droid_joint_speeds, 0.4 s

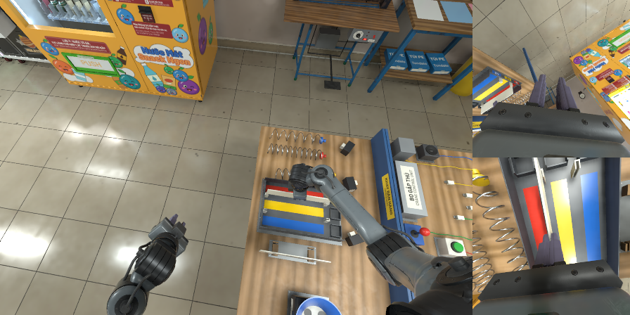R joints -3 21 1 74 -44 -75 -11, 332 -411 102, -15 -19 -97, -78 62 -1, 3. L joints -1 24 -35 119 -24 -67 -10, 418 66 325, 52 -25 -82, 85 25 46, 24. Torso joints 771. Base. Camera 214 -30 1043, 39 -22 -90, -49 -87 0

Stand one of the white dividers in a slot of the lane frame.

[0.04, 0.02, -0.09, -0.08, 0.07, 0.01, -0.01, 1.00, 0.00, 0.00, 0.00, 0.00, 0.00, 0.00, 0.00, 0.75, 0.000, 0.000, 0.000, 0.000]
